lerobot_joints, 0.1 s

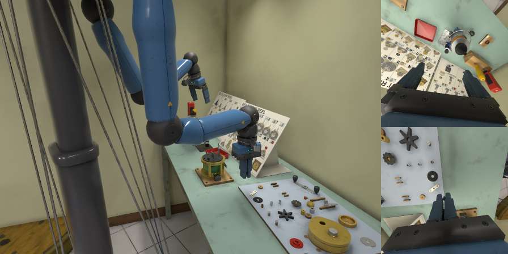R joints 6 -7 100 0 -93 -75, 393 -248 103, 0 0 -100, -93 36 0, 8. L joints 0 17 106 0 -106 0, 575 216 303, 29 0 -96, 0 100 0, 94. Torso joints 845. Base. Camera -227 -725 527, 58 76 -30, 79 -62 -3
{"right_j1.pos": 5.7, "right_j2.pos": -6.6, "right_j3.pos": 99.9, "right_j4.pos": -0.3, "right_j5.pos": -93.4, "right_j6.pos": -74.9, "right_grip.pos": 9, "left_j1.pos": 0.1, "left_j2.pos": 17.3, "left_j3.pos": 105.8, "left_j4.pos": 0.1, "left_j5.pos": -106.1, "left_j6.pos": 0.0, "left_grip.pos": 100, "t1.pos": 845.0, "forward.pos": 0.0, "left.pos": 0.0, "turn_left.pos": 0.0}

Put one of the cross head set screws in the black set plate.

{"right_j1.pos": -2.1, "right_j2.pos": -6.1, "right_j3.pos": 103.4, "right_j4.pos": 0.1, "right_j5.pos": -97.3, "right_j6.pos": -66.8, "right_grip.pos": 7, "left_j1.pos": 0.1, "left_j2.pos": 17.3, "left_j3.pos": 105.8, "left_j4.pos": 0.1, "left_j5.pos": -106.1, "left_j6.pos": 0.0, "left_grip.pos": 100, "t1.pos": 845.0, "forward.pos": 0.1, "left.pos": 0.0, "turn_left.pos": 0.0}
